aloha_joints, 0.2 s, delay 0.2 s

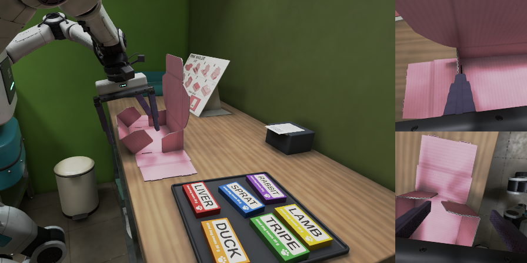R joints 140 30 -128 115 -63 63 165, 425 -135 83, 19 2 -98, -97 13 -18, 128. L joints 121 26 -117 103 -95 61 71, 557 87 68, 50 -6 -87, -13 -99 0, 0. Torso joints 266. Base. Camera 224 -789 358, 51 78 -37, 85 -53 5
[2.110, 0.462, -2.040, 1.806, -1.650, 1.059, 1.242, 0.00, 2.451, 0.529, -2.239, 2.014, -1.096, 1.101, 2.871, 1.00, 0.266, 0.000, 0.000, 0.000]

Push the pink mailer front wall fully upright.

[2.100, 0.459, -2.045, 1.800, -1.646, 1.057, 1.238, 0.00, 2.382, 0.513, -2.246, 1.883, -1.100, 1.119, 2.776, 1.00, 0.266, 0.000, 0.000, -0.001]
